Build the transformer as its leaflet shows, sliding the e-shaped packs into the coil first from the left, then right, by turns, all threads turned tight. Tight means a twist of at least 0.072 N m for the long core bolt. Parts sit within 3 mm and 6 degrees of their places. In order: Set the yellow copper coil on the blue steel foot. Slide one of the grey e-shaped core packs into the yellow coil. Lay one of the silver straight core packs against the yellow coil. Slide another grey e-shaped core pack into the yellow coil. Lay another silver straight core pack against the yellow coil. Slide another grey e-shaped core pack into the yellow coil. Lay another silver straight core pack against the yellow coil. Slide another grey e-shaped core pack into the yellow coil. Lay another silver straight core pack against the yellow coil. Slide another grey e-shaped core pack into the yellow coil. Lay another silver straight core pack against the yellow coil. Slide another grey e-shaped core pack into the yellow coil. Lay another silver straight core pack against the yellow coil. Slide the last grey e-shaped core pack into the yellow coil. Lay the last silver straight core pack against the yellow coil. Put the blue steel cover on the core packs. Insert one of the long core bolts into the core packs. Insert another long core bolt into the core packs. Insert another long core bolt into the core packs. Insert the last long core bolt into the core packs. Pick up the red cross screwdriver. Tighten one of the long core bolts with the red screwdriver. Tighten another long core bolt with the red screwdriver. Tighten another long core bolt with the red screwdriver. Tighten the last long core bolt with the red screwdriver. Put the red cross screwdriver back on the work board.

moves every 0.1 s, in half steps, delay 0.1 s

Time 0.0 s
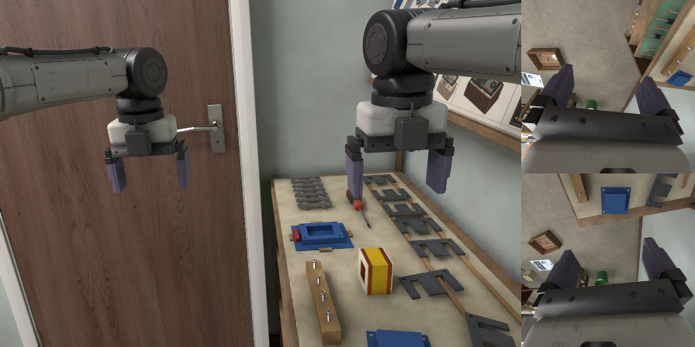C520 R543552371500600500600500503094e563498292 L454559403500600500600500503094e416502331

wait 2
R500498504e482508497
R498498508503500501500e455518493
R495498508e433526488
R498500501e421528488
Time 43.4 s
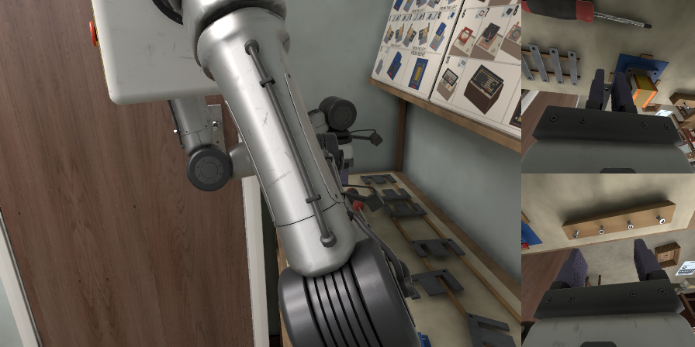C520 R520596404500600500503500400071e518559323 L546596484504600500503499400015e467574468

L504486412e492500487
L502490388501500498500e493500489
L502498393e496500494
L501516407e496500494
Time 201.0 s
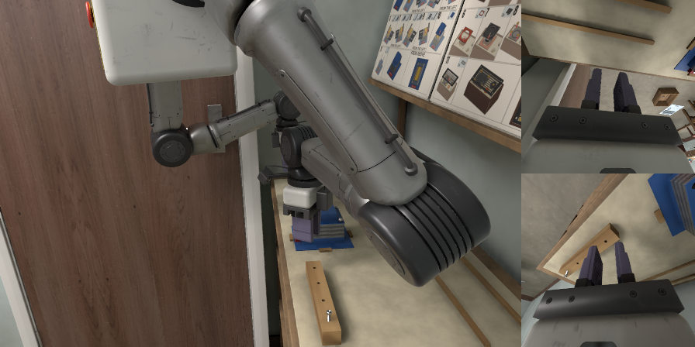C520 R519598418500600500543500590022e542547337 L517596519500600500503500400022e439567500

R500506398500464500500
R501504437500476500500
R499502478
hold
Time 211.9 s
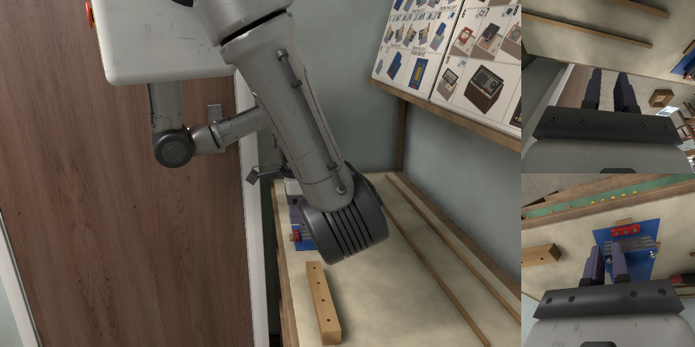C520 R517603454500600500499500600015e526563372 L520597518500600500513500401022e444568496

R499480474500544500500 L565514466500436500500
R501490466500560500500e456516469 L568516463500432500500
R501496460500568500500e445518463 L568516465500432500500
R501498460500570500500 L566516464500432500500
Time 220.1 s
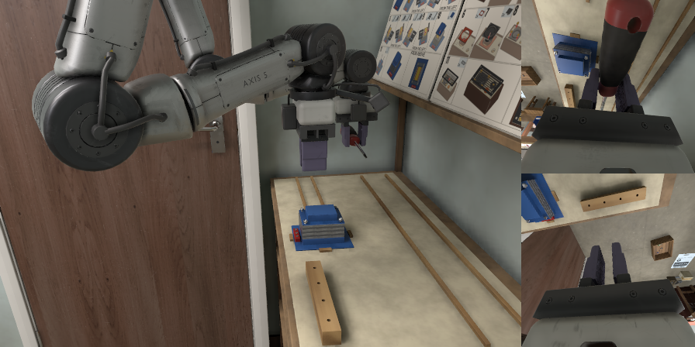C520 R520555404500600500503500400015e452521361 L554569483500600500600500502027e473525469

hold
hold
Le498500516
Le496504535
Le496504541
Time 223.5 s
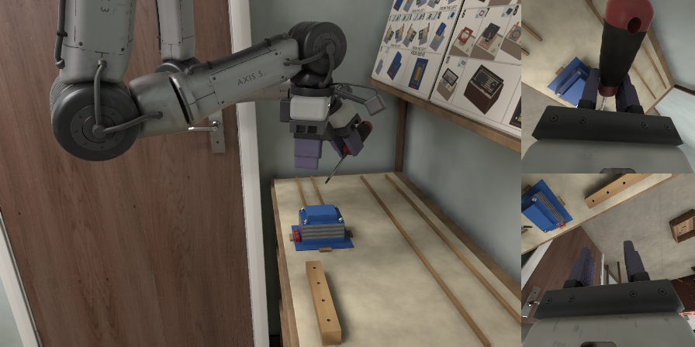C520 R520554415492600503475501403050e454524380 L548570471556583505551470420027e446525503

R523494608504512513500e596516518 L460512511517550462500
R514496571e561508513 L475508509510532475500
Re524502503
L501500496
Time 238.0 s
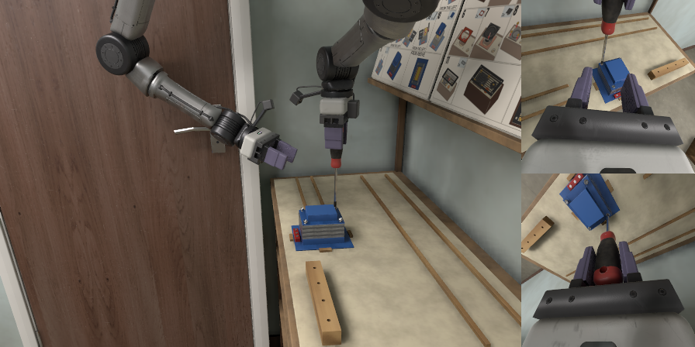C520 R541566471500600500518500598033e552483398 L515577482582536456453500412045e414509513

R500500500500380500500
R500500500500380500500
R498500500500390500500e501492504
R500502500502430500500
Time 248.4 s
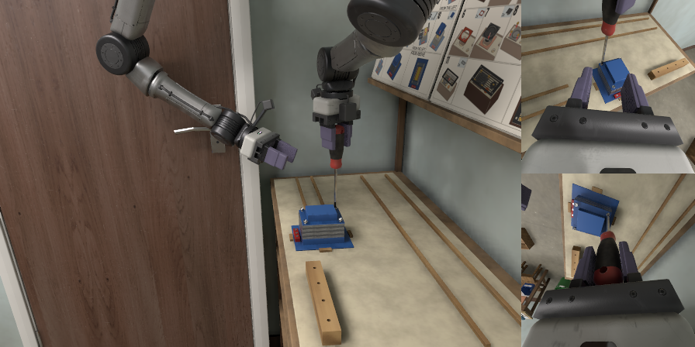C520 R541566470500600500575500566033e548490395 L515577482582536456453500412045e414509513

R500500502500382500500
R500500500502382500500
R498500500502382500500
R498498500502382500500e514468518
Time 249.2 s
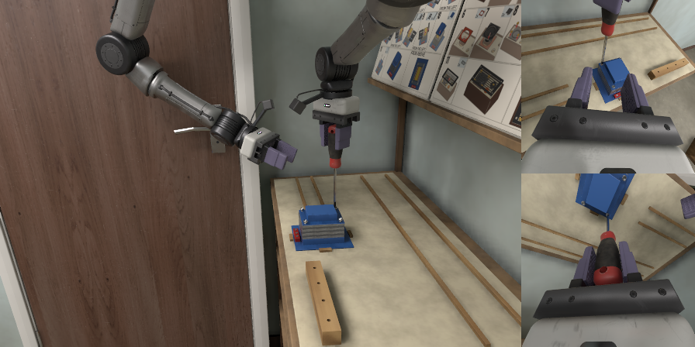C520 R541566471500600500426500567033e553479401 L515577482582536456453500412045e414509512

R500506500502538500500
R500504502502590500500
R500504502502616500500e490528484
R502504500502622500500
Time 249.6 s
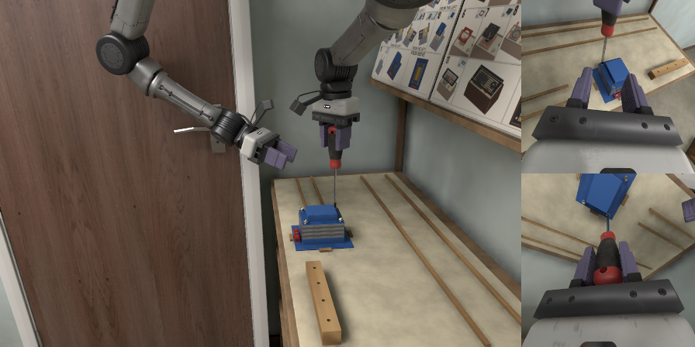C520 R541567471500600500454501589033e552483399 L515577482582536456453500412045e414509512

R502504500502624502500
R502504500502624500500e486530482
R502504500502624500500
R502504500502624500500
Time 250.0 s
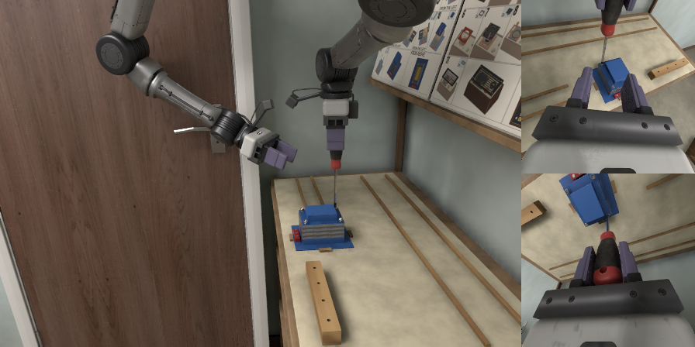C520 R541567471500600500538500592033e549489396 L515577482582536456453500412045e414509513

R502504498502624500500
R502504498502624500500e480532483
R502504498502624502500
R502504498502624502500
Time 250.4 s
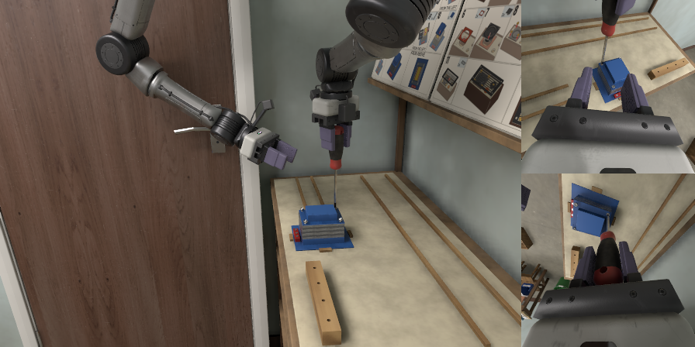C520 R541567471500600500596500529033e545495393 L515577482582536456453500412045e414509513

R500504498502624500500
R500504498502624500500e469534490
R500504498502624502500
R500504498502622502500
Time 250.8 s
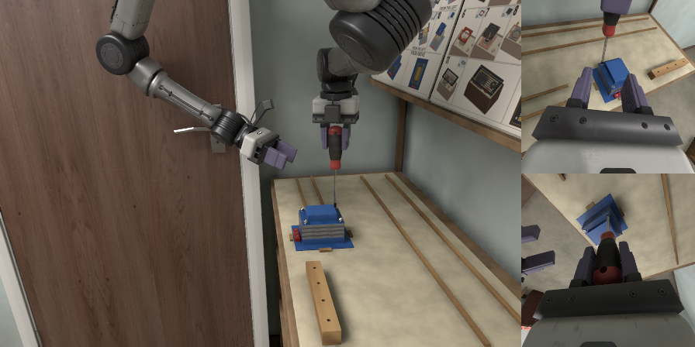C520 R541567470500600500584500445033e538502391 L515577482582536456453500412045e414509512

R498504500500624500500
R498504500500624502500e460534496
R498504500502624502500
R498504498502624502500
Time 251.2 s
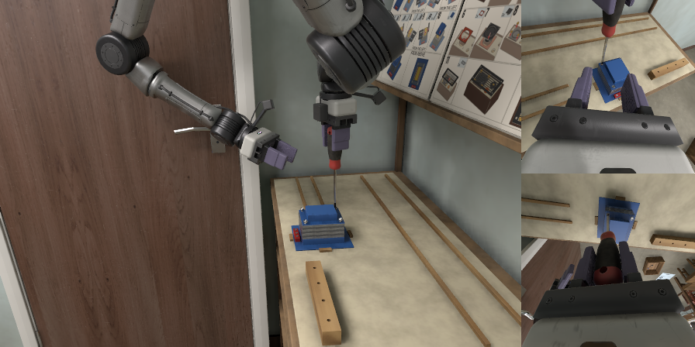C520 R541567470500600499512499401033e530509390 L515577482582536456453500412045e414509513

R498504500502624500500e451530501
R498504500502618502500
R500504500502580502500
R498504500502534502500
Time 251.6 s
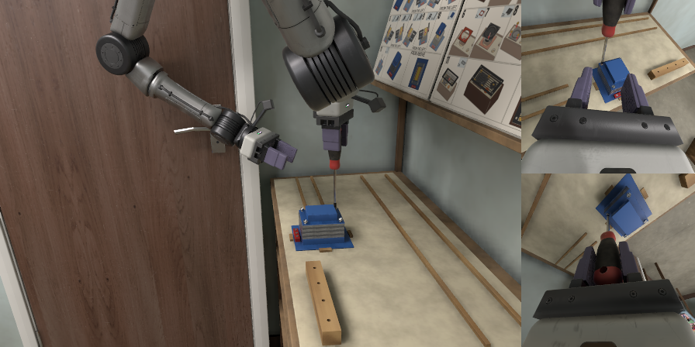C520 R541567470500600499434500424033e521514392 L515577482582536456453500412045e414509513

hold
hold
R498500500502490500500
R498496500502472502500
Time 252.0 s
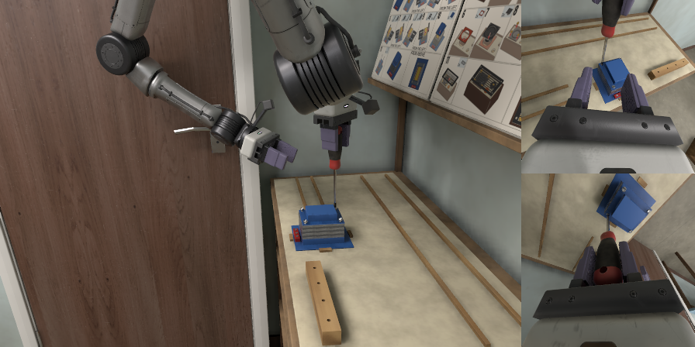C520 R541567470500600499430500429033e521514391 L515577482582536456453500412045e414509513

R500496500502436502500
R500496500502404502500e546474492
R502500500502386500500
R502500500500382500500
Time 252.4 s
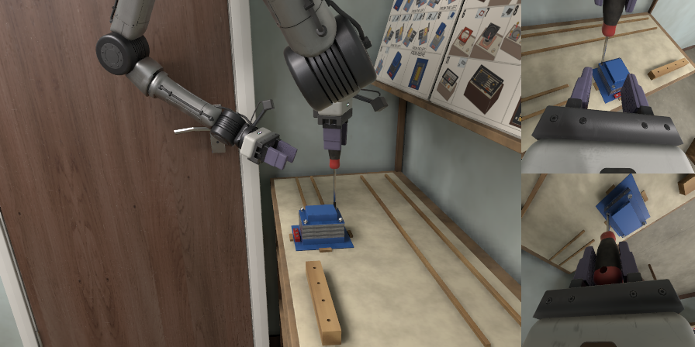C520 R541566470500600501475500403033e529510390 L515577482582536456453500412045e414509512

R502500500500382500500
R500498500500382500500e544466502
R502500500500382500500
R502500502500382500500
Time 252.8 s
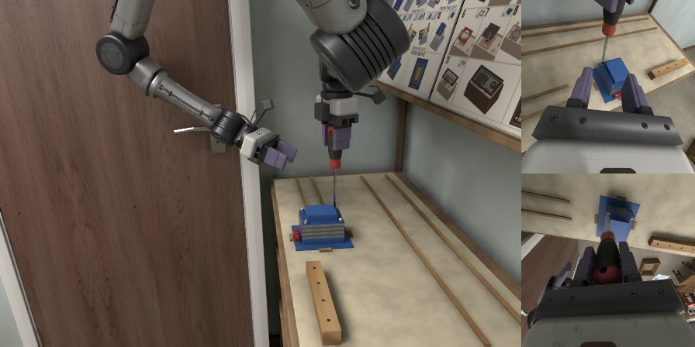C520 R541566470500600500557500418033e537503390 L515577482582536456453500412045e414509512

R500500502500382500500
R500498502500382500500e535464511
R500498502500382500500
R500498502500382500500
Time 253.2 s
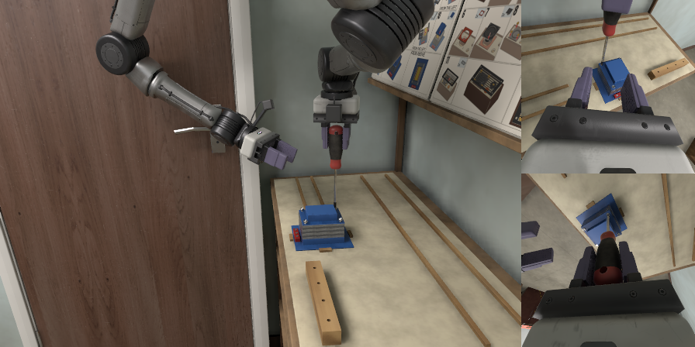C520 R541567470500600500599500489033e544496392 L515577482582536456453500412045e414509513

R500500500500382500500
R500500500502382500500
R500500502502382500500e522464515
R498498502500382500500
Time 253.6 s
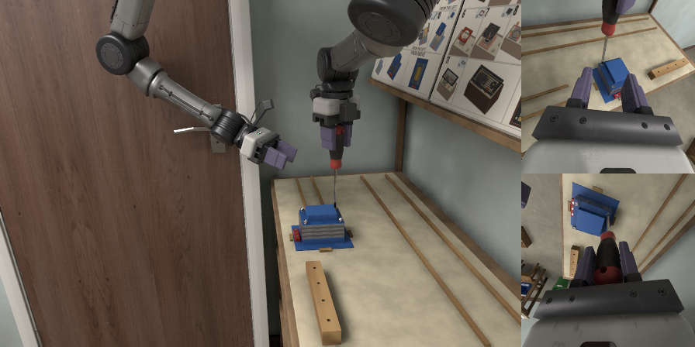C520 R541567470499600500573500568033e549490395 L515577482582536456453500412045e414509513

R498498502500380498500
R498500502500380500500
R500500500500382500500
R500500502500382500500e512470518
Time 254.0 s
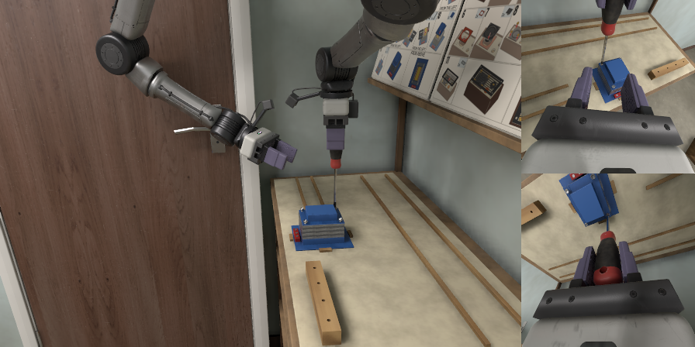C520 R541567471500600500496500600033e551484398 L515577482582536456453500412045e414509513

R498500500502382500500
R498500500502390500500
R498502500502428500500
R498506502500480500500
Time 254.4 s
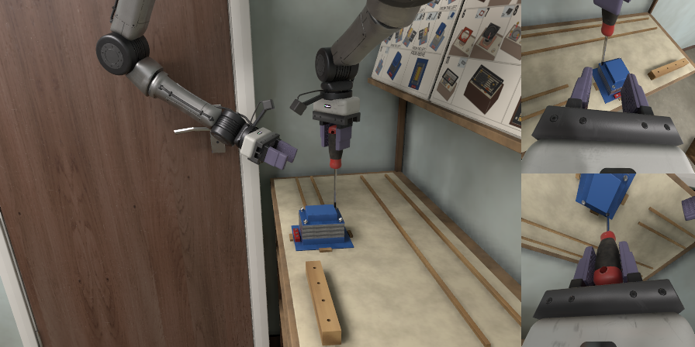C520 R541567470500600500426500567033e553479401 L515577482582536456453500412045e414509513

R500506502500544500500
R500504502502594500500e493518489
R502504500502618502500
R502504500502624502500
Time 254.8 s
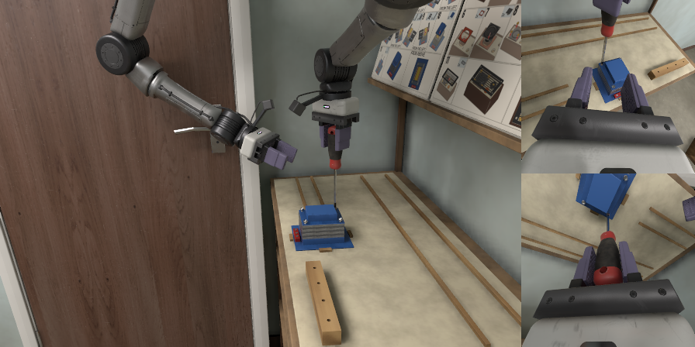C520 R541567471500600500456501590033e552482400 L515577482582536456453500412045e414509513

R500504500502622500500
R500504500502624500500
R502504500502624500500e484530484
R502504500502624502500
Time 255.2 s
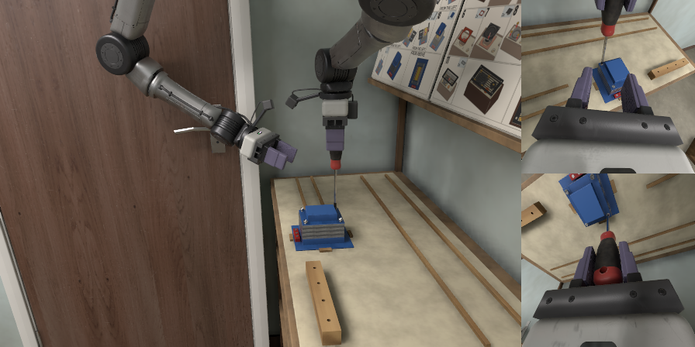C520 R541567471500600499541500591033e549489396 L515577482582536456453500412045e414509513

R502504498502624500500
R502504498502624500500
R502504498502624500500e478534483
R502504498502624502500
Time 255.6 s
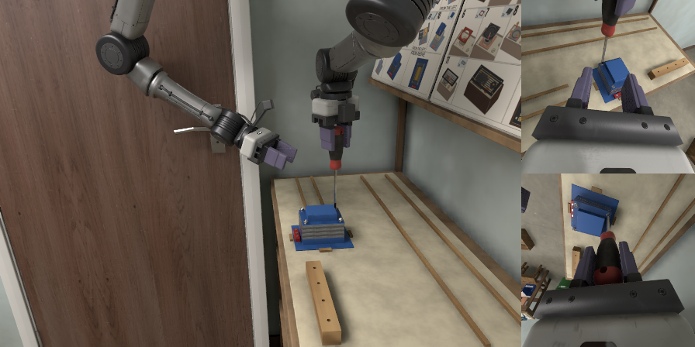C520 R541567471500600500596500528033e545495393 L515577482582536456453500412045e414509512

R500504498502624500500
R500504498502624500500e469534488
R500504498502624502500
R500504498502624502500
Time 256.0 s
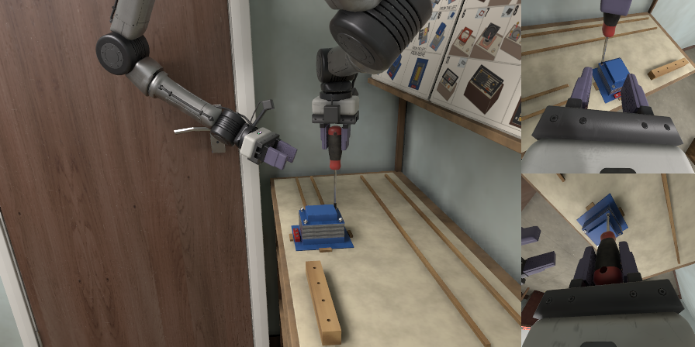C520 R541567470500600500583500444033e539502391 L515577482582536456453500412045e414509512

R498504498502624500500
R498504498502624500500e460534494
R500504500502624502500
R500504500502624502500
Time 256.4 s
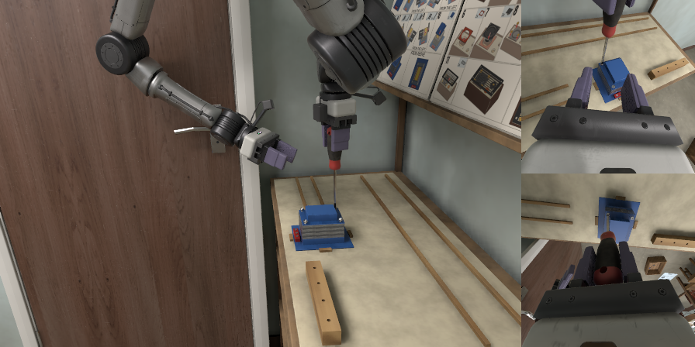C520 R541567470501600500510500400033e530509390 L515577482582536456453500412045e414509512

R498504500502624502500e451532503
R498504500502616502500
R500504500502576502500
R498504500502532502500
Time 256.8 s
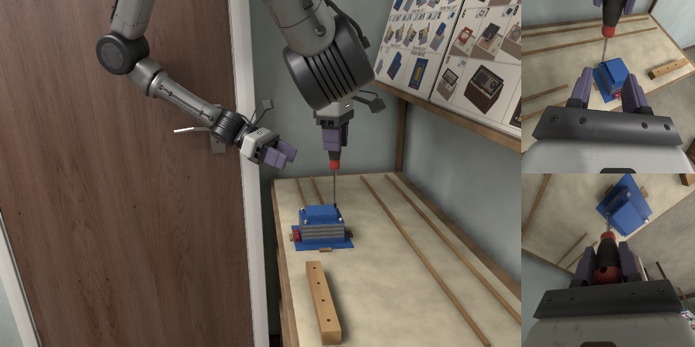C520 R541567470500600499434500425033e521514392 L515577482582536456453500412045e414509513

R500504498
hold
R498502500502500500500
R498500500502490500500
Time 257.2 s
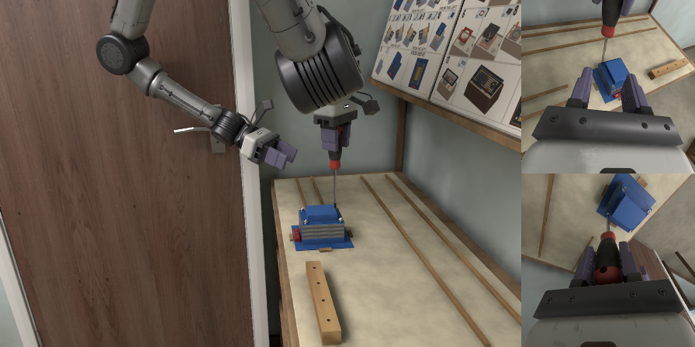C520 R541567470500600500430500429033e521514391 L515577482582536456453500412045e414509512

R500496500502472502500
R500496500502436502500e533484493
R500496500500404500500
R500498500500386500500
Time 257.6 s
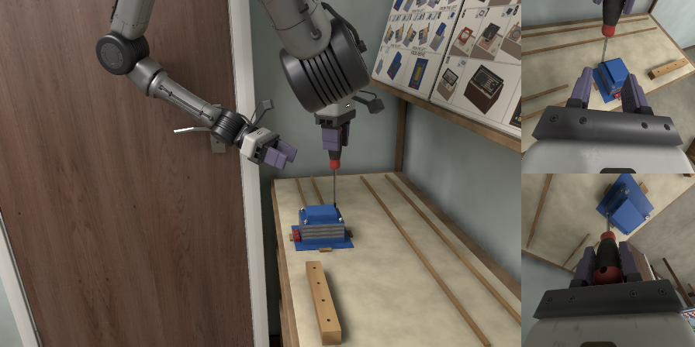C520 R541567470500600500456500410033e527511390 L515577482582536456453500412045e414509513

R502500500500382500500
R502500498500382500500e546466501
R502500500500382500500
R502500500500382500500
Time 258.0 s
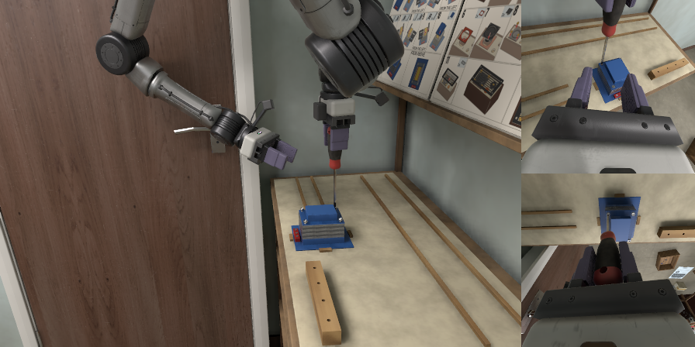C520 R541567470500600501538500408033e536505390 L515577482582536456453500412045e414509512

R502500502500382500500
R500498502500382500500e535464511
R500498502500382500500
R500498502500382500500
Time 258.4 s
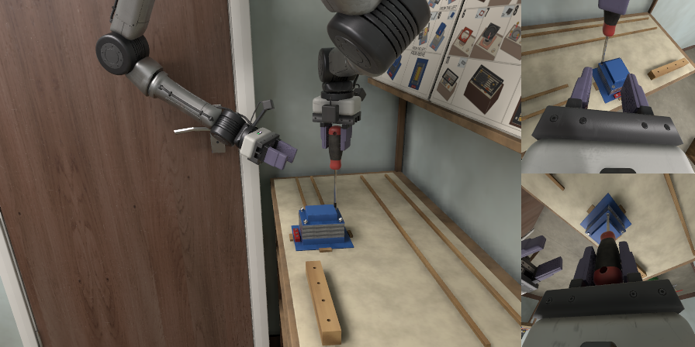C520 R541567470500600500595500468033e543498392 L515577482582536456453500412045e414509512

R500500502500382500500
R500500502500382500500e526464516
R500500502500382500500
R500500502502380500500
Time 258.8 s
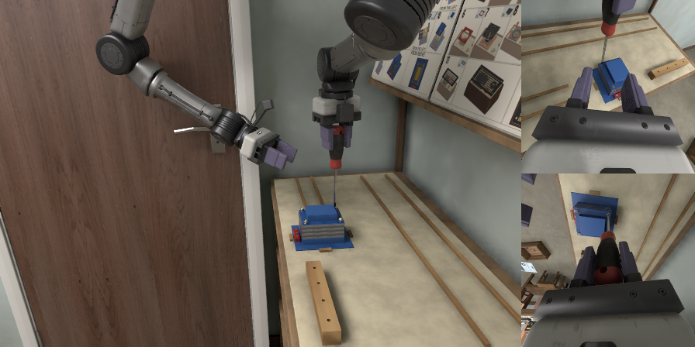C520 R541567471500600500586500551033e548491395 L515577482582536456453500412045e414509512

R498498502502382500500
R498498502502382500500
R498500502502382498500e516468518
R498500502502380500500
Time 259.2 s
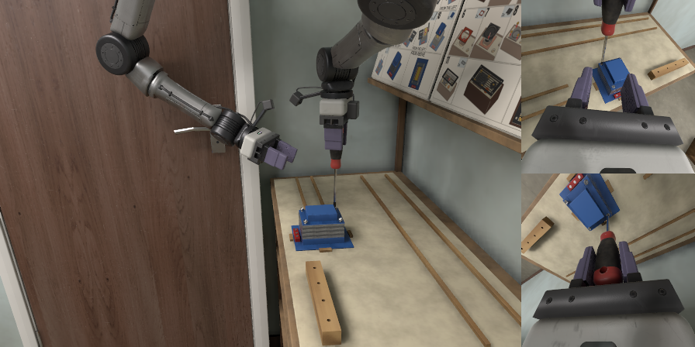C520 R541567471499600500518500598033e551485398 L515577482582536456453500412045e414509512

R498500502500382500500
R498500500500382500500
R498500500502390500500
R500504500502430500500
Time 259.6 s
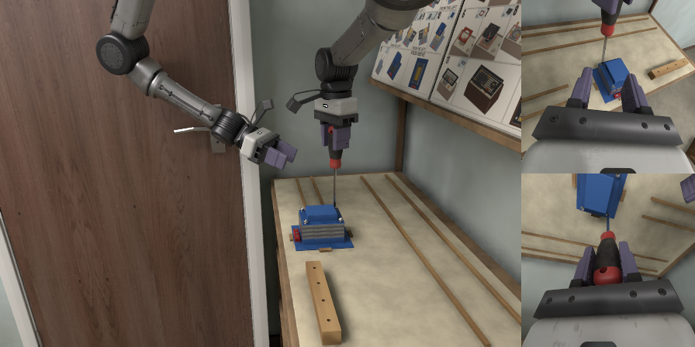C520 R541567471500600500438500578033e553480401 L515577482582536456453500412045e414509512

R500506500500480500500
R498506502502544500500e496508497
R500504500502594502500
R500504500502618502500
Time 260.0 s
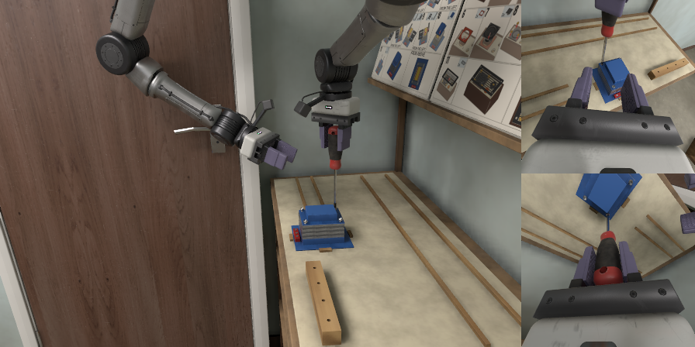C520 R541567471501600500438501579033e552481401 L515577482582536456453500412045e414509512

R500504500502622502500
R500504502502624500500
R502504500502624502500e488528484
R502504500502624502500
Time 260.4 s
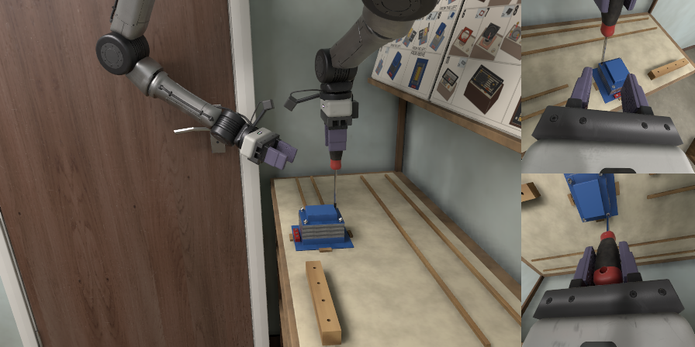C520 R541567471501600499520500598033e550487397 L515577482582536456453500412045e414509512

R502504500502624502500
R500504500502624500500
R500504500502624500500
R500504498502624500500e478534483
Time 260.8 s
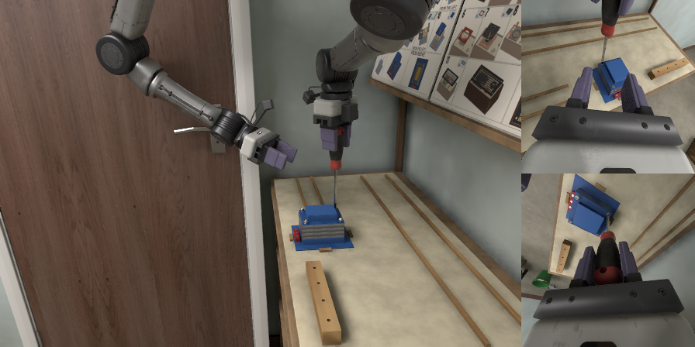C520 R541567471500600499588500548033e546493394 L515577482582536456453500412045e414509512

R502504498502624502500
R502504498502624502500
R500504498502624500500
R500504498502624500500e469534488
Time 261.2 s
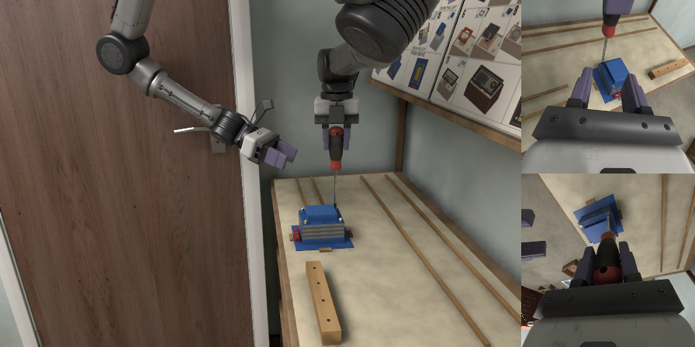C520 R541567470500600500593500463033e540501391 L515577482582536456453500412045e414509513

R500504498502624502500
R500504498502624502500
R498504500502624500500
R498504500502624502500e458532498
